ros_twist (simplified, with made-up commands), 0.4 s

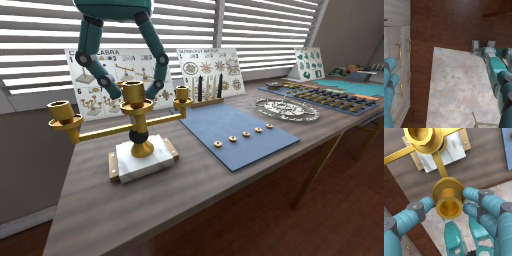R 423 -99 218, 0 1 -100, -42 -91 -1, 38, tips 0 -28 146, 12 27 147, -12 27 147. L 221 468 396, 0 0 -100, 0 -100 0, 126, tips 0 75 145, 12 -74 147, -12 -74 147. Base. Head -34 30. Camera 182 -50 276, 72 -48 -50, -56 -83 0

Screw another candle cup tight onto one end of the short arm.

right_twist: {linear: {x: 0.000, y: 0.000, z: 0.000}, angular: {x: 0.00, y: 0.00, z: -0.25}}
right_gripper: {position: 0.009}
right_thumb: {thumb_x: 0.000, thumb_y: 0.034, thumb_z: 0.000}
right_index: {index_x: 0.000, index_y: -0.037, index_z: 0.000}
right_middle: {middle_x: 0.000, middle_y: -0.035, middle_z: 0.000}
left_twist: {linear: {x: 0.000, y: 0.000, z: 0.000}, angular: {x: 0.00, y: 0.00, z: 0.00}}
left_gripper: {position: 0.126}
left_thumb: {thumb_x: 0.000, thumb_y: 0.000, thumb_z: 0.000}
left_index: {index_x: 0.000, index_y: 0.000, index_z: 0.000}
left_middle: {middle_x: 0.000, middle_y: 0.000, middle_z: 0.000}
cmd_vel: {linear: {x: 0.000, y: 0.000}, angular: {z: 0.000}}
head: {pan: 0.00, tilt: 0.00}
